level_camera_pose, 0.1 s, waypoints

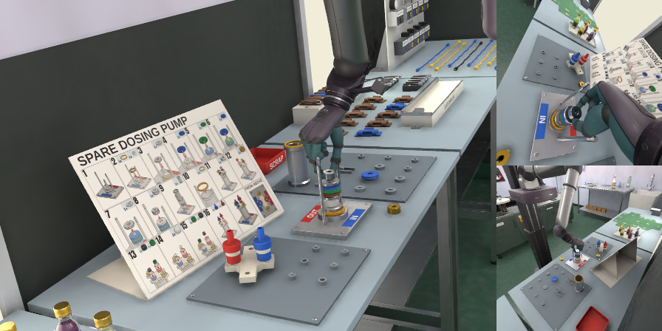R 109 453 1219, 1 100 -2, -81 -1 -58, 11, tips 11 28 123, 15 64 125, 6 45 63, -10 43 56, -22 42 51. Base. Camera 1369, -4 32 95, 99 13 0
R527613555501600498419499442011t500500500i500500500m500500500r500500500l500500500 B500500500

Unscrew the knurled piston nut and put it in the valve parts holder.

R528613554501600498419500442000t507512497i502487496m500499501l501500500
